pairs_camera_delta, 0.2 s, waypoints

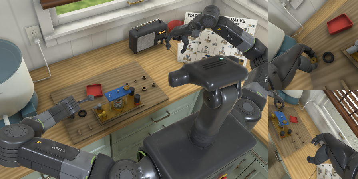R 196 -194 1097, -4 65 76, -88 -38 29, 52, tips 15 13 124, 24 80 125, 6 81 125, -10 40 66, -22 39 60. L -314 123 1154, -4 66 75, 52 66 -55, 19, tips 15 -29 124, 24 -62 125, 6 -65 125, -10 -43 56, -22 -42 51. Base. Camera 994, 5 -65 -75

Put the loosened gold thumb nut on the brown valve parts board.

R: position x=+0 y=+0 z=+0 rotation rx=+0.0 ry=+0.2 rz=+0.6 thumb thumb_x=+0 thumb_y=+0 thumb_z=+0 index index_x=+0 index_y=-1 index_z=+0 middle middle_x=+0 middle_y=+0 middle_z=+0 ring ring_x=+0 ring_y=+0 ring_z=+0 little little_x=+0 little_y=+0 little_z=+0 | L: position x=+0 y=+0 z=+0 grip=-16 thumb thumb_x=+0 thumb_y=-7 thumb_z=-1 index index_x=+0 index_y=+2 index_z=+0 middle middle_x=+0 middle_y=+4 middle_z=-1 ring ring_x=+0 ring_y=+0 ring_z=+0 little little_x=+0 little_y=+0 little_z=+0 | base forward=+0 left=+0 turn_left=+0.0
